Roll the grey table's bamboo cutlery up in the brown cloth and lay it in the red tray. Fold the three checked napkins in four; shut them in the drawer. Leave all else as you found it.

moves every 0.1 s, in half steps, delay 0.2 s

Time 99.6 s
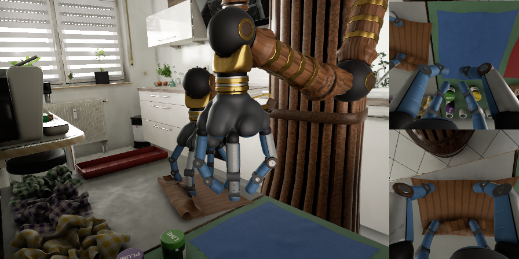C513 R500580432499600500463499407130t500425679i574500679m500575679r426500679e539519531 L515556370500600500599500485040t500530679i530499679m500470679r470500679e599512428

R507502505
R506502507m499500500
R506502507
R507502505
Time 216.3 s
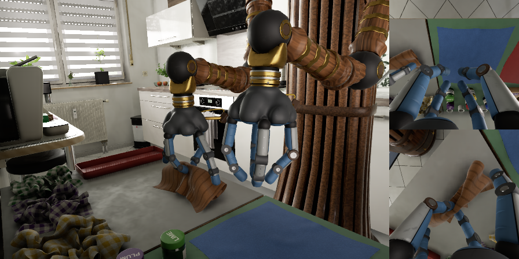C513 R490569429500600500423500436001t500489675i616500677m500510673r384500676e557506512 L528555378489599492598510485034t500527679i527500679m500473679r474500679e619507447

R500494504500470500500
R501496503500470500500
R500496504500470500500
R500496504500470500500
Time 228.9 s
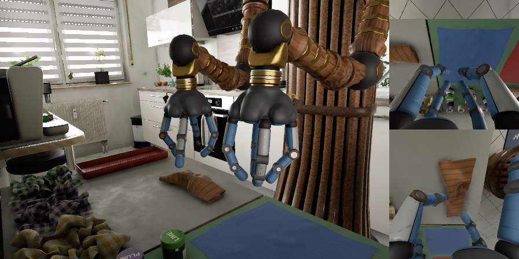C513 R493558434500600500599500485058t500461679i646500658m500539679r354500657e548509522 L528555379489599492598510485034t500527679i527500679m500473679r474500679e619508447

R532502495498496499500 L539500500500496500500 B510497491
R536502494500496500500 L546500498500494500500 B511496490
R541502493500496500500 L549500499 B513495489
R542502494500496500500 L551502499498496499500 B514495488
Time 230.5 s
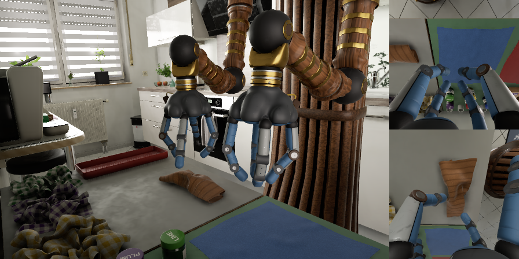C513 R492558434500600500599500486058t500461679i646500658m500539679r354500657e538513527 L528555378488599491598510485034t500527679i527500679m500473679r474500679e612518452

R515500499 L520500502 B505498495
R510500500498498500500 L514500503 B503498497
hold
hold
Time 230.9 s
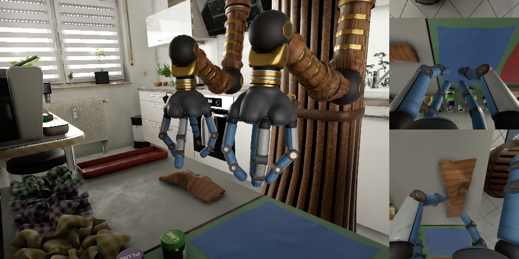C513 R492558434500600500599500485058t500461679i646500658m500539679r354500657e536513528 L528555378488599492598510485034t500527679i527500679m500473679r474500679e610518453

L502500502
hold
hold
hold
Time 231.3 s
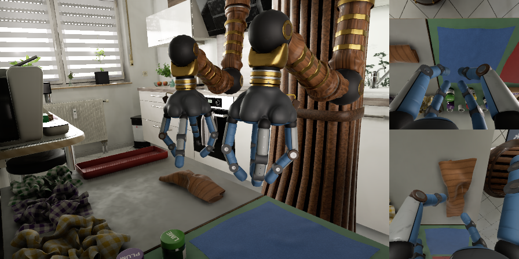C513 R492558434500600500599500486058t500461679i646500658m500539679r354500657e536513528 L528555379488599492598510485034t500527679i527500679m500473679r474500679e610518453

Rt500497501i499500501m500503501r502500502
Rt500482505i491500507m500518505r509500508
Rt500458506i478500515m500543506r522500515
Rt500442501i470500518m500558501r530500518
Rt500453496i473500514m500552495r527500514
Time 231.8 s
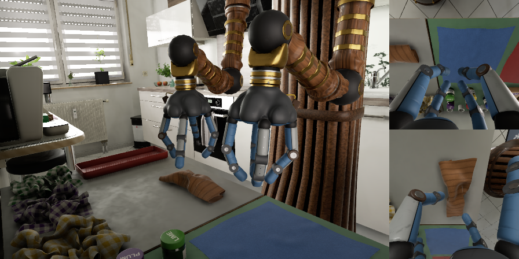C513 R492558434500600500599500486098t500441684i636500665m500558684r363500665e536513528 L528555379488599492598510485034t500527679i527500679m500473679r474500679e610518453

Rt500472494
Rt500486496
hold
Rt500497499
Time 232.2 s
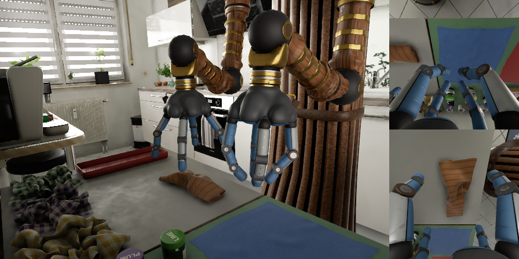C513 R492558434500600500599500486195t500393680i611500679m500607680r389500678e536513528 L528555379488599492598510485034t500527679i527500679m500473679r474500679e610518453

Rt500500499
R501500504t500508500i495500500m500496500r506500500 L501500504t500501500i501500500m500499500r499500500
R501500504500502500500t500513500i489500500m500490500r511500500 L501500506
R501502506500506500500t500512500i489500500m500489500r511500500 L498502508
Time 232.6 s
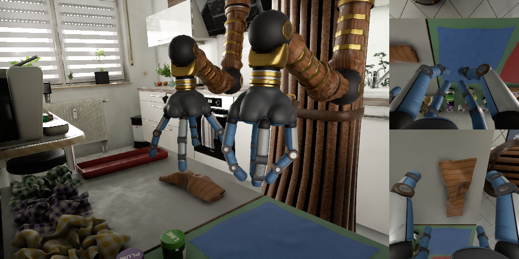C513 R492558434500600500599500486196t500391679i608500679m500608679r392500679e536513528 L528555379488599492598510485034t500527679i527500679m500473679r474500679e610518453

R500502508500510500500t500508499i489500499m500490499r511500499 L498502512r499500500
R498504510500512500500t500506499i489500499m500490499r511500499 L497502516500500498500
R498504510500512500500t500505500i489500500m500490500r511500500 L497504516
R499504512500514500500t500506500i488500500m500489500r512500500 L495504515
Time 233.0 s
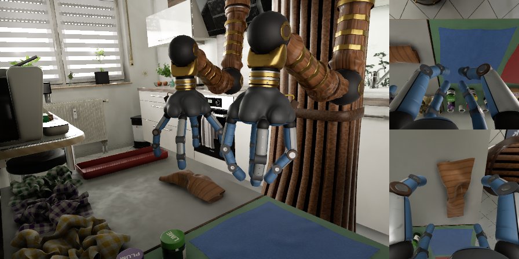C513 R492558435500600500598500480172t500404679i594500679m500595679r406500679e536514529 L527555380489599492598510485035t500528679i528500679m500473679r473500679e610519453

R499504512500514500500t500507500i487500500m500488500r513500500 L494504517
R500504510500514500500t500508500i488500500m500489500r512500500 L496504518
R500504510500514500500t500509500i488500500m500489500r512500500 L496504518502500498500
R498502512500514500500t500509500i488500500m500488500r512500500 L496504518
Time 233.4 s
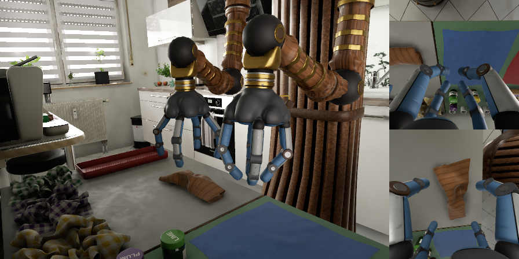C513 R492559437500600500595500470149t500412679i579500679m500581679r421500679e537514530 L526556383489599492598509485035t500528679i528500679m500472679r472500679e611519454

R498502512500514500500t500509500i488500500m500488500r512500500 L494504517
R498504510500514500500t500509500i488500500m500488500r512500500 L496504518
R500504510500514500500t500509500i488500500m500488500r512500500 L496504518500500498500
R499504512500514500500t500511500i488500500m500488500r512500500 L496504518
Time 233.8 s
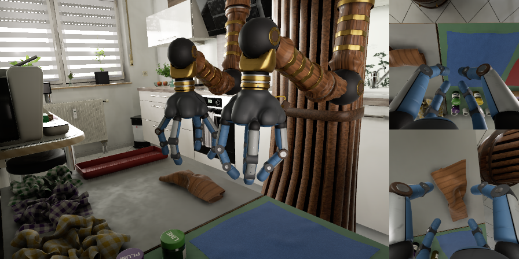C513 R491560439500600500591500458121t500425679i563500679m500566679r437500679e537515531 L525557387490599493598509485035t500528679i528500679m500472679r472500679e611519455

R499504512500514500500t500512500i488500500m500488500r512500500 L495504515
R500504510500514500500t500512500i488500500m500487500r512500500 L497504516
R498504510500514500500t500512500i488500500m500487500r512500500 L496504518500500498500
R498504512500514500500t500512500i488500500m500487500r512500500 L496504518
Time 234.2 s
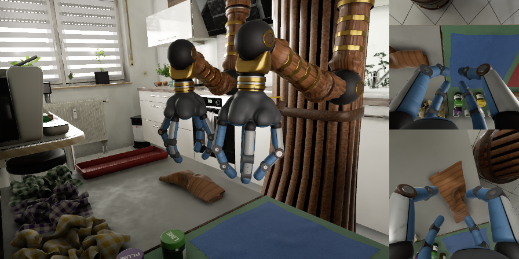C513 R491560440500600500586500449095t500438679i551500679m500553679r449500679e538515532 L524558390491599493599508485035t500528679i528500679m500472679r472500679e611519456

R499504512500514500500t500512500i488500500m500487500r512500500 L494504517
R500502510498514500500t500512500i488500500m500487500r512500500 L496504518
R498502510498514502500t500512500i493500500m500489499r507500500 L496504518502500498500
R498504512500514500500t500512500i494500499r506500499 L496504518
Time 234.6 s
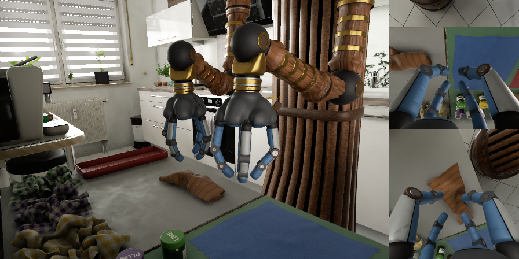C513 R491561442500600500580500440064t500453679i536500679m500537679r464500679e538516534 L523558393492599494599507485035t500528679i528500679m500472679r472500679e611519456

R499504512500514500500t500512500i496500500r504500500 L495504515
R500504510500514500500t500501500i496500499m500497499r504500499 L495506515
R500504510500514500500t500503498i490500497m500491497r510500497 L496504518500500498500
R499504512500514500500t500504500i499500500m500499500r501500500 L496504518
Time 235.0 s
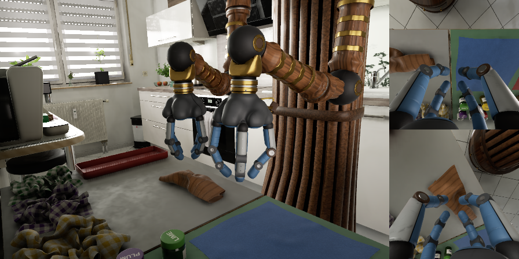C513 R490561444500600499573500431041t500469679i529500679m500529679r471500679e539516535 L522559396493600495599507485035t500528679i528500679m500472679r472500679e612519457

R499504512500514500500t500505499i497500499m500497499r503500499 L494504517
R498504510500514500500t500507497i492500496m500493496r508500496 L496504518
R498502510500514500500t500501500i503500501m500503501r497500501 L496504518500500498500
R500502510500514500500t500501500i499500500m500499500r501500500 L496504518
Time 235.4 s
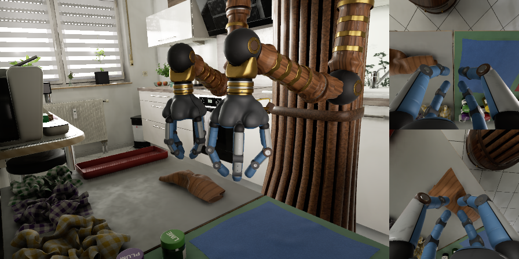C513 R490562446500600500565500424033t500472678i524500677m500524677r476500677e540516537 L521560399493600495599506485035t500528679i528500679m500472679r472500679e612519457

R500504510500514500500t500503499i496500498m500495498r504500498 L495504515
R498504512500514500500t500499502i505500502m500504502r496500502 L497504516
R498504512500514500500t500498502 L496504518502500498500
R499504512500514500500i507500503r493500503 L494504517
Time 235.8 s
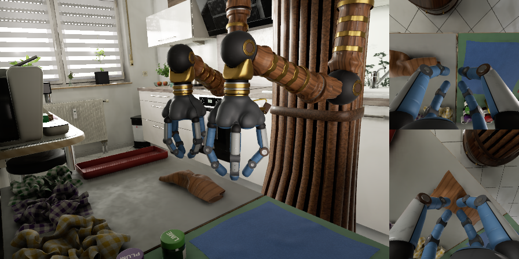C513 R489562447500600500556500417025t500475676i520500676m500520675r480500676e540517538 L520561403494600495599505485035t500528679i528500679m500472679r472500679e612519458

R500504510500514500500 L495504515
R500504510500514500500 L496504518
R500504510500514500500 L496504518500500498500
R498504512500514500500 L494504517
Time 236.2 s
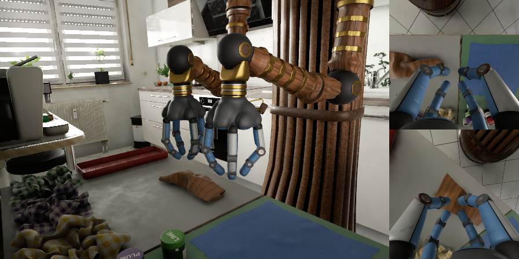C513 R489563449500600500545500411035t500473679i527500679m500527679r473500679e541517539 L519562406495600497599504485035t500528679i528500679m500472679r472500679e612519458

R498504512500514500500 L494504517
R500504510500514500500 L496504518
R500502510500514500500 L497504516
R498502512500514500500 L497504516500500498500
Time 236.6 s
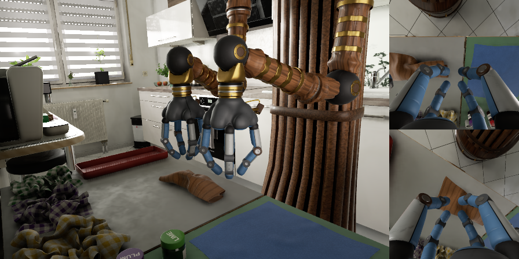C513 R488564451500600500536500407035t500473679i527500679m500527679r473500679e542517540 L518563409496600497599503485035t500528679i528500679m500472679r472500679e611519459

R498504512500514500500 L496504518
R500504510500514500500 L494504517
R500504510500514500500 L494506517502500498500
R499504512500514500500 L496504518
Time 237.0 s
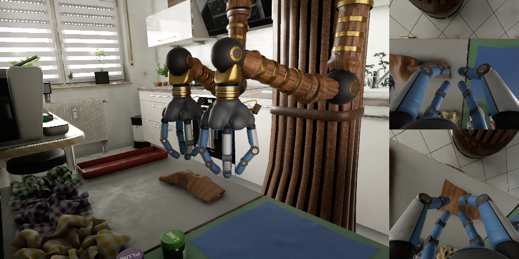C513 R488564453500600500525500403035t500473679i527500679m500527679r473500679e542518542 L517563412497600497599502485035t500528679i528500679m500472679r472500679e611519459

R499504512500514500500 L496504518
R498504510500514500500 L496506518
R498504510500514500500 L497504516
R500504510500514500500 L497504516500500498500
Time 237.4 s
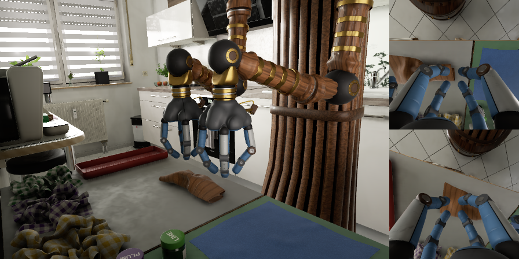C513 R488565455500600500515500401035t500473679i527500679m500527679r473500679e543518543 L516564416498600498599502485035t500528679i528500679m500472679r472500679e611519459

R500504510500514500500 L494504517
R498504512500514500500 L494504517
R498504512500514500500 L496504518
R499504512500514500500 L496504518502502498500
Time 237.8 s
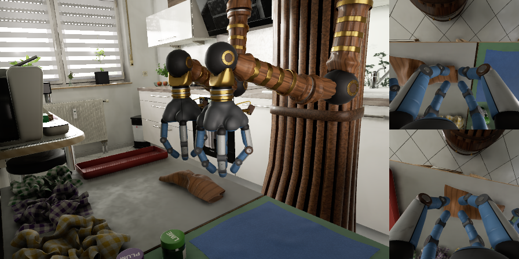C513 R487565457500600500504500400035t500473679i527500679m500527679r473500679e543518544 L514565419499600498599501486035t500528679i528500679m500472679r472500679e610519460

R500504510500514500500 L496504518
R500504510500514500500 L497504516
R500502510500512500500 L497504514
R500502508500508500500 L498504512
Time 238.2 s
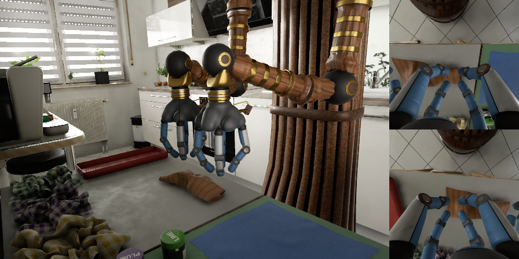C513 R487566458500600501492501400035t500473679i527500679m500527679r473500679e543519545 L513566422499600499599500485035t500528679i528500679m500472679r472500679e610519460

R499502506500506502500 L498504510500500498500
R499502504500504502500 L498502508
R499502504498502500500
hold
